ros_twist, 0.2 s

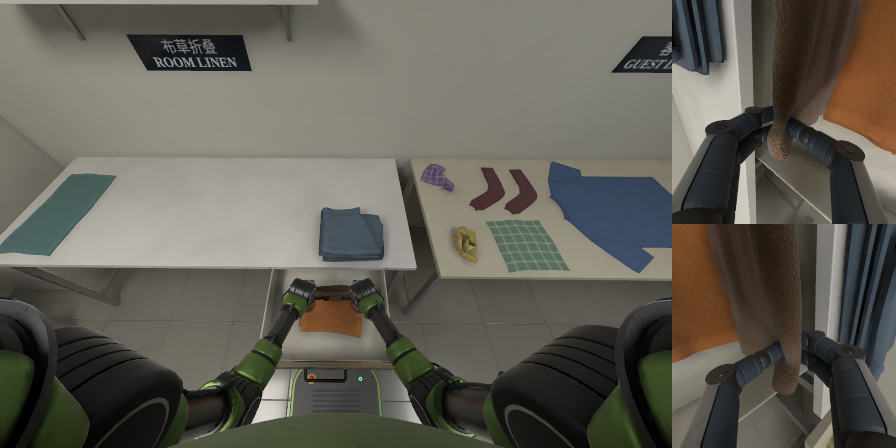R 455 -90 813, 63 -1 -77, 77 -1 63, 4, tips 0 -7 141, 12 14 146, -12 14 146. L 457 111 814, 63 0 -77, -77 1 -63, 4, tips 0 9 141, 12 -12 145, -12 -12 145. Base. Head 0 55. Camera 104 0 1802, 57 0 -82, 0 -100 0

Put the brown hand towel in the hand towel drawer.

right_twist: {linear: {x: -0.085, y: 0.001, z: -0.094}, angular: {x: -0.02, y: 0.05, z: 0.00}}
right_gripper: {position: 0.000}
right_thumb: {thumb_x: 0.000, thumb_y: 0.000, thumb_z: 0.000}
right_index: {index_x: 0.000, index_y: 0.000, index_z: 0.000}
right_middle: {middle_x: 0.000, middle_y: 0.000, middle_z: 0.000}
left_twist: {linear: {x: -0.087, y: 0.002, z: -0.095}, angular: {x: 0.00, y: 0.05, z: -0.04}}
left_gripper: {position: 0.000}
left_thumb: {thumb_x: 0.000, thumb_y: 0.000, thumb_z: 0.000}
left_index: {index_x: 0.000, index_y: 0.000, index_z: 0.000}
left_middle: {middle_x: 0.000, middle_y: 0.000, middle_z: 0.000}
cmd_vel: {linear: {x: 0.000, y: 0.000}, angular: {z: 0.00}}
head: {pan: 0.00, tilt: 0.00}
